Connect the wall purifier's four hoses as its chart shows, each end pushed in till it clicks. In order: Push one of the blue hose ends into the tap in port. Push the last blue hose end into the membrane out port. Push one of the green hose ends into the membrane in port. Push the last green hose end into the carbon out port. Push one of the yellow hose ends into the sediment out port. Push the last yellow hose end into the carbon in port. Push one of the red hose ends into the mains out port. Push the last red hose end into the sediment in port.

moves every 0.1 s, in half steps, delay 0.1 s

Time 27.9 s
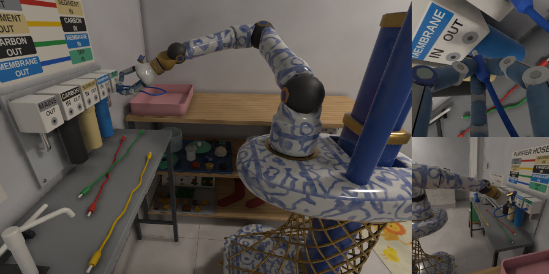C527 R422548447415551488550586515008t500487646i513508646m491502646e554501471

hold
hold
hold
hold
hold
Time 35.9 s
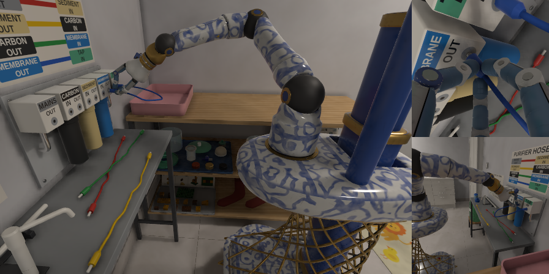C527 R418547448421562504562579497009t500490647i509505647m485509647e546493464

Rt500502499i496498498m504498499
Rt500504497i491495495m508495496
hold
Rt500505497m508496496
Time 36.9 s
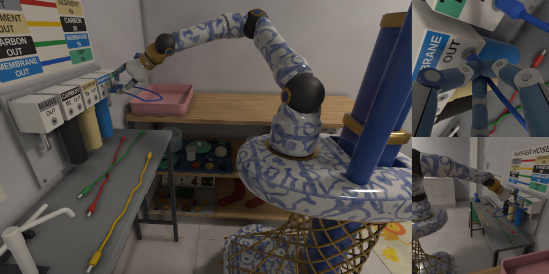C527 R418547448421562504562579497004t500493645i507504646m487507646e546493464

hold
R498500502
hold
hold
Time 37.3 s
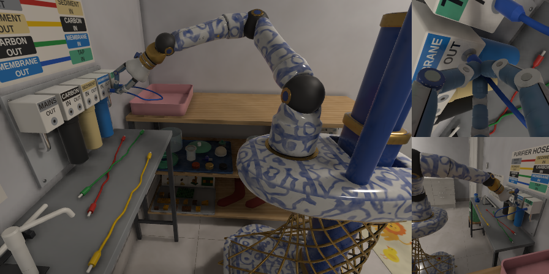C527 R418547449422562504562579496003t500493645i507504646m487507646e546493464

hold
R496498500
R494498502
R492498502
R490500499
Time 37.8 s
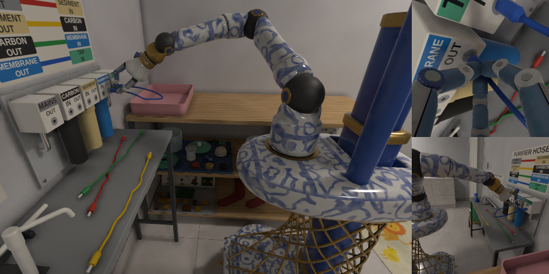C527 R418547449422562504562579496003t500493645i507504646m487507646e545493464

R486500499
R484500501e490512503
R484500501
R484502501i492494496
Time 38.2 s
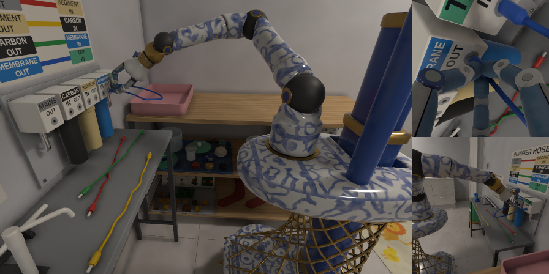C527 R417547449422562504562578496004t500494645i507506646m487509646e544494464

R484502501
hold
R490504501t500503499m508494497
Rt500504498i490494494m509496496
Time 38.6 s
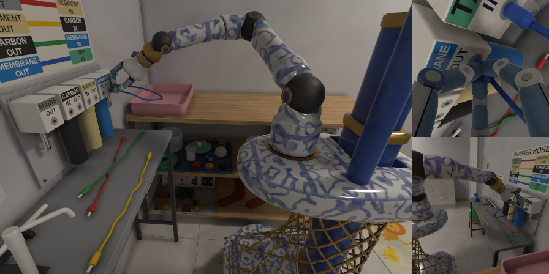C527 R415546449422562504562578497004t500494645i508504647m486506646e543495464

R500500500t500505498i489494494m510496496
Rt500506497i488493493m511496495
Rt500507496i487493492m512496494
Rt500507496i485492491m513495493
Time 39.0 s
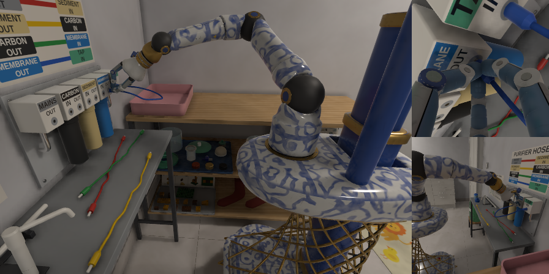C527 R415546449422562504562579497003t500495645i508504647m486505646e543494464

Rt500508496i484492491m514495493
Rt500507495i484492490m515494492
Rt500504497i488494492m513496494
R500500500t500495499i497500496m506499497
R502500500t500488502i506505500m500503501
R504498500t500491502i504504501m503502501
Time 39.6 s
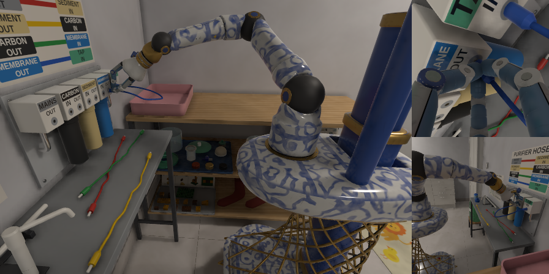C527 R415546449422562504562579496004t500494644i508504646m486505646e543494464

R506496500t500490502i508507501m498505501
R510492501t500491501i509506501m494507501
R518486499i507504500m493507500
R528480499
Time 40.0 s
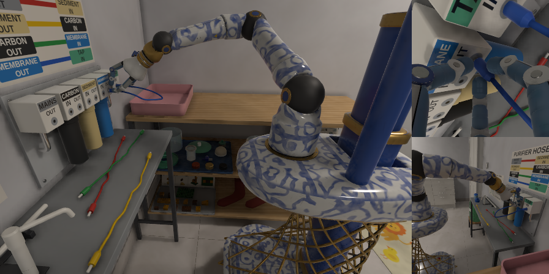C527 R416546449421562504562579497020t500481646i516510647m484509647e544494464

R530480498t500499500i501500500m499500500
R526486497
R518490497
R512492497
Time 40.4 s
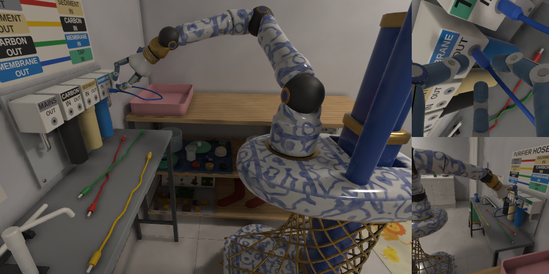C527 R422542449421562504562579497029t500477647i519511647m480512647e550490463

R508498498
hold
hold
R496502500t500501500i499499500m501499500
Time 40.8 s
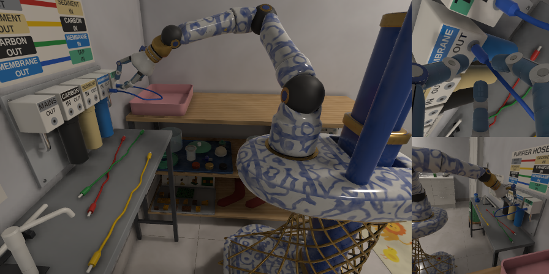C527 R424541448421562504562579497029t500478647i519511647m481512647e552489463

R492506500t500502499i497498498m504498498
R486512499t500508497i490494495m511493495
R482516501t500502500i498499499m503498499
R482518499t500506498i492495497m508495497
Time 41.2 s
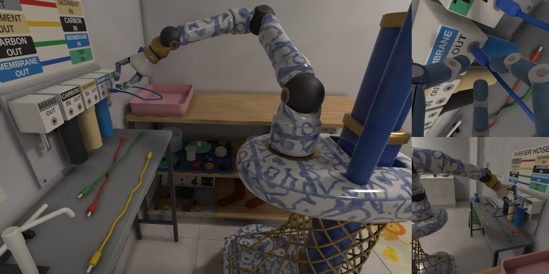C527 R422543448422562504562579497021t500480646i516509645m485509645e550490463

R484518501502498500500t500497502i504502503m495503503
R486516499
R488514499
R492510502
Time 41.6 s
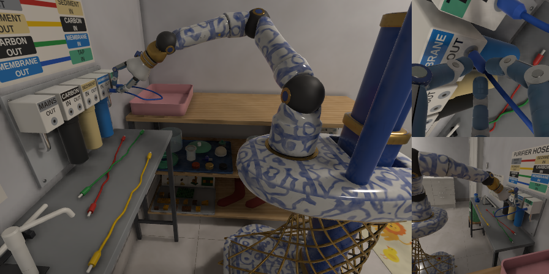C527 R419546448421562503562579498019t500481646i515508646m486508646e546492464

hold
R498500500
Rt500503500i498499500m503498500
R500500500t500505500i496498500m505497500
Rt500505500
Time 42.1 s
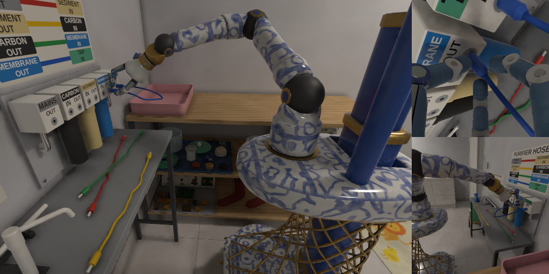C527 R418548448421562503562579498023t500480647i517510647m483510647e545493464

Rt500505500i496497500m505497500
Rt500505500i496497500m501499500
Rt500505500i496497500
Ri495497500m500500499
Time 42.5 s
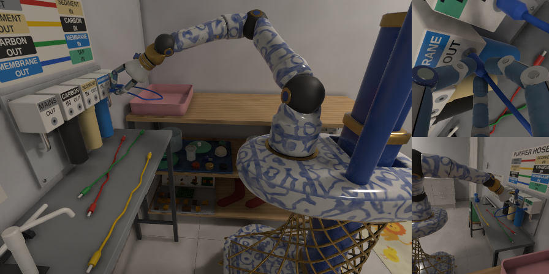C527 R418548448421562503562579498012t500487647i512507647m487508648e545493464

Rt500504498i495497497m508495496
Rt500507496i491495494m513492493
Rt500505497i494497495m511494495
Rt500505497i493497496
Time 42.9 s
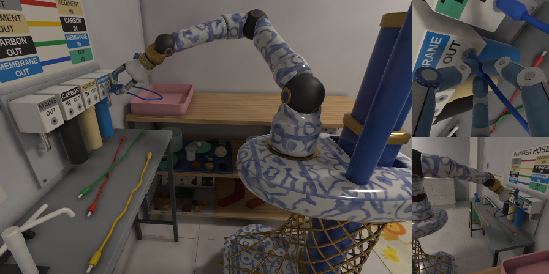C527 R418548448421562504562579498009t500489647i510506647m487507647e545493464

hold
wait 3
R498502500
hold
hold
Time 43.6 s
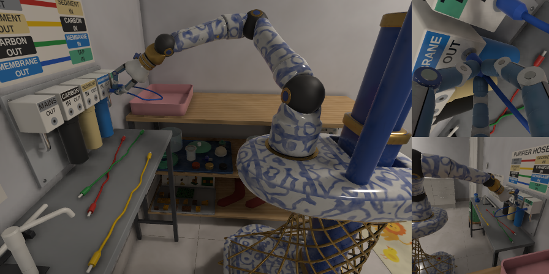C527 R418548448421562504562579498006t500491645i509504645m488507647e545493464

hold
R498498502
R496496502
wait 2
Rt500503499
